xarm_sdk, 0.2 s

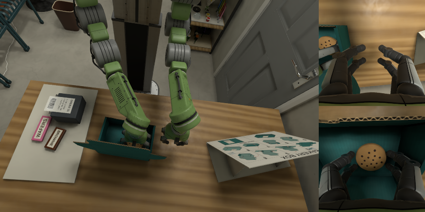R 564 71 847, 0 0 -100, 8 100 0, 74, tips 18 -48 147, 18 42 147, -18 44 147, -18 -47 147. L 560 234 933, 0 7 -100, 8 99 7, 29, tips 18 23 146, 18 -22 146, -18 -23 147, -18 23 146. Base. Camera 756 87 1637, -44 10 -89, -5 99 13
right.set_servo_cartesian([564.0, 71.4, 846.7, 180.0, 0.1, 175.5])
right.set_gripper_position(497)
right.move_thumb(18.5, -47.6, 146.9)
right.move_index(18.4, 42.2, 146.5)
right.move_middle(-18.4, 43.7, 146.6)
right.move_ring(-18.4, -47.0, 146.6)
left.set_servo_cartesian([560.2, 233.7, 932.8, 176.1, -0.1, 175.5])
left.set_gripper_position(196)
left.move_thumb(18.4, 22.7, 146.3)
left.move_index(18.4, -22.5, 146.2)
left.move_middle(-18.4, -22.8, 146.6)
left.move_ring(-18.4, 23.3, 146.0)
base.move(0.0, 0.0, 0.0)

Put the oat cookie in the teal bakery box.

right.set_servo_cartesian([564.1, 71.3, 887.5, 180.0, 0.1, 175.5])
right.set_gripper_position(540)
right.move_thumb(18.5, -48.1, 146.9)
right.move_index(18.4, 47.7, 146.5)
right.move_middle(-18.4, 48.2, 146.6)
right.move_ring(-18.4, -48.6, 146.5)
left.set_servo_cartesian([560.0, 233.7, 933.0, 176.0, 0.0, 175.5])
left.move_thumb(18.4, 21.9, 146.2)
left.move_index(18.4, -22.3, 146.1)
left.move_middle(-18.4, -22.8, 146.5)
left.move_ring(-18.4, 23.4, 146.0)
base.move(-0.1, 0.0, 0.0)
